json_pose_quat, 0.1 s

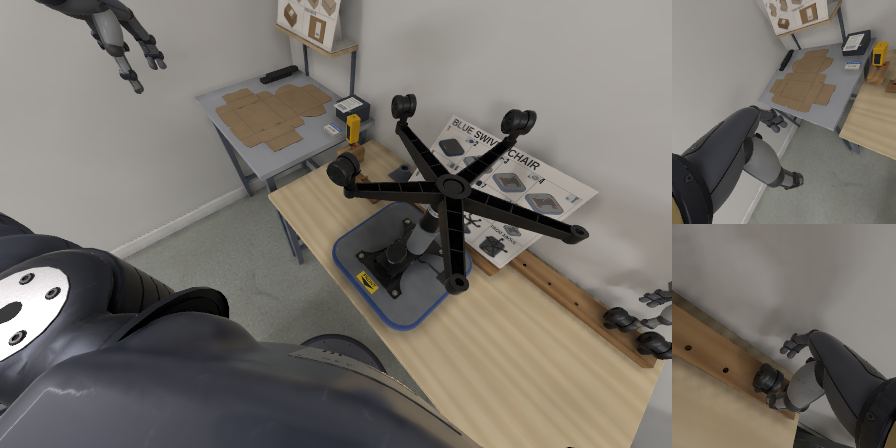R 513 -667 128, 0 1 -100, 88 -48 -1, 67, tips 15 6 124, 24 88 125, 7 88 125, -9 40 66, -21 39 60. L 429 528 532, 0 0 -100, -91 -42 0, 78, tips 15 0 124, 24 -93 126, 6 -93 125, -10 -40 66, -21 -39 59. Base. Head 21 57. Camera 116 25 728, 51 20 -84, 36 -93 0
{"right": {"position": [0.513, -0.667, 0.128], "rotation": [0.004, -0.860, -0.509, 0.000], "gripper": 0.067, "thumb": [0.015, 0.006, 0.124], "index": [0.024, 0.088, 0.125], "middle": [0.007, 0.088, 0.125], "ring": [-0.009, 0.040, 0.066], "little": [-0.021, 0.039, 0.060]}, "left": {"position": [0.429, 0.528, 0.532], "rotation": [0.002, 0.844, -0.537, 0.001], "gripper": 0.078, "thumb": [0.015, 0.000, 0.124], "index": [0.024, -0.093, 0.126], "middle": [0.006, -0.093, 0.125], "ring": [-0.010, -0.040, 0.066], "little": [-0.021, -0.039, 0.059]}, "base": [0.000, 0.000, 0.000], "head": [0.365, 0.990]}

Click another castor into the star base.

{"right": {"position": [0.513, -0.676, 0.112], "rotation": [0.000, -0.868, -0.497, 0.001], "middle": [0.006, 0.088, 0.125], "ring": [-0.010, 0.040, 0.065]}, "left": {"thumb": [0.015, 0.001, 0.124], "little": [-0.021, -0.039, 0.060]}, "head": [0.362, 0.989]}
